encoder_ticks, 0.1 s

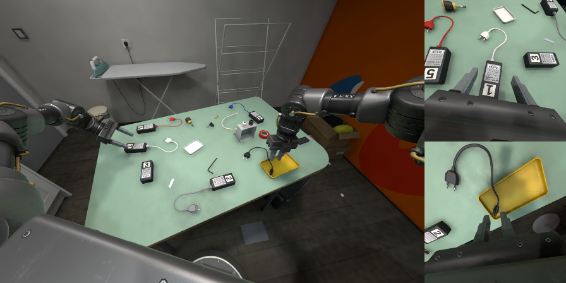R joints 103 12 -122 79 -66 21 -42, 583 -165 97, -7 -2 -100, 31 -95 0, 23. L joints 92 65 -127 53 -38 64 -153, 528 573 83, 25 -67 -69, -95 -30 -6, 74. Torso joints 765. Base. Head 14 46. Camera 129 20 612, 68 17 -72, 24 -97 0
3220,2186,656,2943,1295,2290,1572,23,3097,2787,604,2655,1619,2777,303,74,765,0,0,2048,2207,2570

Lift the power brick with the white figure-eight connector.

3220,2187,657,2945,1295,2289,1573,23,3062,2733,544,2534,1679,2899,339,74,765,0,0,2048,2206,2571
